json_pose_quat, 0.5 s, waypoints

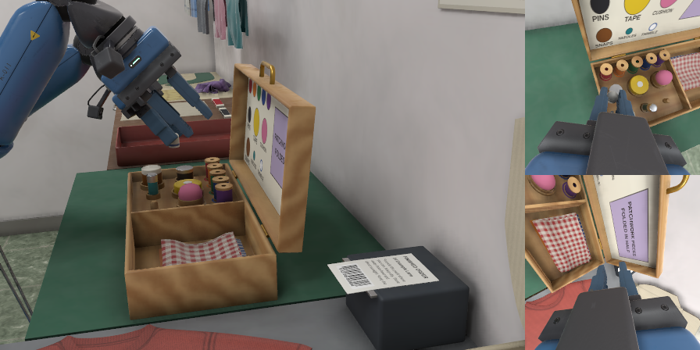R 504 -275 1006, 64 0 -76, 76 0 64, 25. L 482 66 902, 58 -27 -77, -42 -91 0, 20. Base. Camera 453 -1056 1177, 17 94 -31, 98 -19 -3
{"right": {"position": [0.504, -0.275, 1.006], "rotation": [0.242, 0.666, 0.663, 0.243], "gripper": 0.025}, "left": {"position": [0.482, 0.066, 0.902], "rotation": [0.071, 0.918, -0.202, 0.334], "gripper": 0.020}, "base": [0.000, 0.000, 0.000]}

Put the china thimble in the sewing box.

{"left": {"position": [0.435, -0.084, 0.885], "rotation": [0.057, 0.925, -0.162, 0.338], "gripper": 0.000}}
